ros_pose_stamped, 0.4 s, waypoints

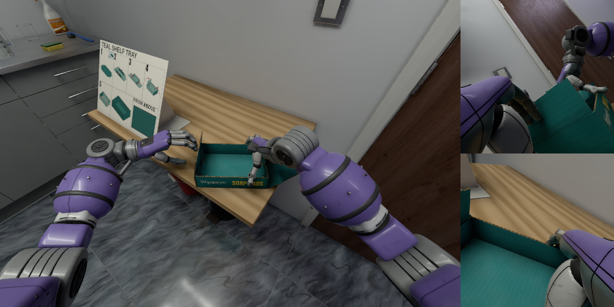R 555 -58 38, 1 34 -94, 100 -3 1, 96, tips 19 -37 107, 21 129 107, 4 129 109, -12 130 105. L 566 131 69, 21 -74 -64, -17 62 -77, 53, tips 15 -13 124, 21 -80 125, 4 -82 125, -12 -82 121. Base. Head 0 46. Camera 177 0 475, 70 0 -72, 0 -100 0
right_pose: {position: {x: 0.5550, y: -0.0576, z: 0.0379}, orientation: {x: -0.705, y: -0.688, z: -0.126, w: 0.119}}
right_gripper: {position: 0.0960}
right_thumb: {thumb_x: 0.0194, thumb_y: -0.0366, thumb_z: 0.1066}
right_index: {index_x: 0.0210, index_y: 0.1288, index_z: 0.1073}
right_middle: {middle_x: 0.0038, middle_y: 0.1290, middle_z: 0.1089}
right_ring: {ring_x: -0.0121, ring_y: 0.1300, ring_z: 0.1052}
left_pose: {position: {x: 0.5664, y: 0.1313, z: 0.0693}, orientation: {x: -0.121, y: 0.898, z: -0.420, w: 0.058}}
left_gripper: {position: 0.0530}
left_thumb: {thumb_x: 0.0148, thumb_y: -0.0127, thumb_z: 0.1244}
left_index: {index_x: 0.0207, index_y: -0.0797, index_z: 0.1251}
left_middle: {middle_x: 0.0040, middle_y: -0.0817, middle_z: 0.1254}
left_ring: {ring_x: -0.0122, ring_y: -0.0819, ring_z: 0.1215}
base: {forward: 0.0000, left: 0.0000, turn_left: 0.000}
head: {pan: 0.000, tilt: 0.803}

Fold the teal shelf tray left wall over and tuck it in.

right_pose: {position: {x: 0.5545, y: -0.0568, z: 0.0289}, orientation: {x: -0.704, y: -0.688, z: -0.130, w: 0.113}}
right_thumb: {thumb_x: 0.0151, thumb_y: -0.0315, thumb_z: 0.1104}
right_index: {index_x: 0.0210, index_y: 0.1267, index_z: 0.1092}
right_middle: {middle_x: 0.0038, middle_y: 0.1290, middle_z: 0.1084}
right_ring: {ring_x: -0.0122, ring_y: 0.1276, ring_z: 0.1069}
left_pose: {position: {x: 0.5699, y: 0.0957, z: 0.0619}, orientation: {x: -0.063, y: 0.933, z: -0.353, w: 0.026}}
left_gripper: {position: 0.0360}
left_thumb: {thumb_x: 0.0158, thumb_y: -0.0272, thumb_z: 0.1224}
left_index: {index_x: 0.0208, index_y: -0.0717, index_z: 0.1243}
left_middle: {middle_x: 0.0041, middle_y: -0.0764, middle_z: 0.1244}
left_ring: {ring_x: -0.0122, ring_y: -0.0778, ring_z: 0.1215}
base: {forward: 0.0000, left: -0.0001, turn_left: 0.000}
